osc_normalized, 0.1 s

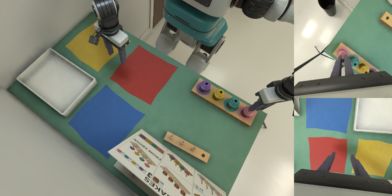R 476 -105 915, 0 0 -100, 0 -100 0, 64. L 279 484 884, 0 0 -100, 77 -64 0, 11. Base. Camera 749 289 1590, -28 -23 -93, -64 77 0

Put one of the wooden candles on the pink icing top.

[0.000, 0.000, 0.000, 0.000, 0.000, 0.000, 0.00, 0.001, 0.000, -0.008, 0.000, 0.000, 0.000, 0.87, 0.000, 0.000, 0.000]
